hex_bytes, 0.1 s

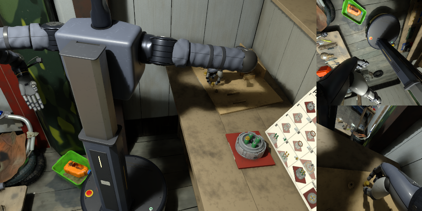R 296 960 1203, 0 100 0, -97 0 25, 11, tips 15 28 124, 15 65 125, 6 44 75, -10 40 66, -21 39 60. L -581 886 992, 59 9 -80, 10 -99 -4, 96, tips 15 12 123, 21 -106 124, 4 -106 125, -13 -107 122, -28 -104 102. Base. Camera 1798, 0 69 73, 100 1 0

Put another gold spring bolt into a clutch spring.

800800800800800800EBF7FF8128008017E4800800800800800800800800800800800800800800800800000800800800800800800800800800800800800800800800800800800
